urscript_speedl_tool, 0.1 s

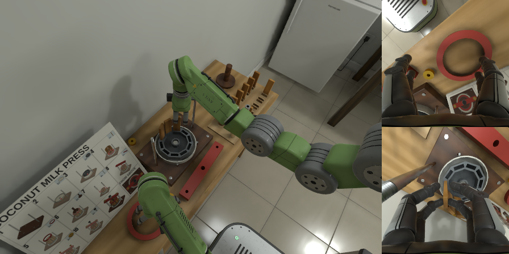R 1 770 535, 0 100 1, -4 1 -100, 17, tips 19 -17 147, 18 17 146, -18 11 144, -18 -10 144. L -66 865 190, 0 100 0, -96 0 -28, 126, tips 18 74 147, 18 -74 146, -18 -74 147, -18 74 146. Base. Camera 928, 4 84 54, 100 -5 0

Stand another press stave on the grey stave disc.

speedl(in_tool([-0.001, 0.001, 0.032, 0.00, 0.00, 0.00]), a=5) # right
rq_move(220) # right
set_thumb([0.000, 0.000, 0.000]) # right
set_index([0.000, 0.000, 0.000]) # right
set_middle([0.000, 0.000, 0.000]) # right
set_ring([0.000, 0.000, 0.000]) # right
speedl(in_tool([0.000, 0.000, 0.000, 0.00, 0.00, 0.00]), a=5) # left
rq_move(0) # left
set_thumb([0.000, 0.000, 0.000]) # left
set_index([0.000, 0.000, 0.000]) # left
set_middle([0.000, 0.000, 0.000]) # left
set_ring([0.000, 0.000, 0.000]) # left
set_base([0.000, 0.000, 0.00])
